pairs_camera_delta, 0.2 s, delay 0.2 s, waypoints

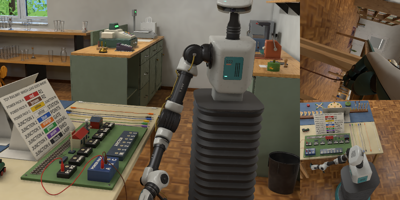R -92 474 1398, -86 50 -14, 30 26 -92, 0, tips 16 42 124, 22 51 126, 5 46 124, -13 47 122, -28 49 109. Base. Camera 1416, 2 -96 -26

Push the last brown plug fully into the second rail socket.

position x=+7 y=-15 z=-4 rotation rx=+0.3 ry=+0.2 rz=+0.4 thumb thumb_x=+0 thumb_y=+14 thumb_z=-5 index index_x=-2 index_y=-10 index_z=-4 middle middle_x=+0 middle_y=-2 middle_z=-1 ring ring_x=+0 ring_y=+0 ring_z=+0 little little_x=+0 little_y=+1 little_z=+0 | base forward=+0 left=+0 turn_left=+0.0
